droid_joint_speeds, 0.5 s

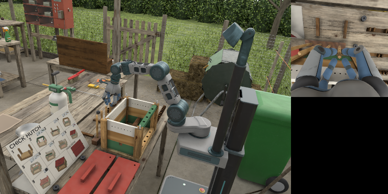R joints -29 34 25 81 -4 64 128, 678 50 211, 17 1 -99, -63 -76 -12, 28, tips 0 -23 158, 24 0 158, 0 24 157, -23 0 157. Torso joints 583. Base. Camera 57 1245 950, 26 -85 -45, -94 -33 8

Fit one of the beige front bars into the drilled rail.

[0.00, 0.00, 0.00, 0.00, 0.00, 0.00, 0.00, 0.96, 0.000, 0.024, 0.000, -0.024, 0.000, -0.001, 0.000, -0.024, -0.001, 0.023, 0.000, 0.000, 0.000, 0.000, 0.000, 0.000]
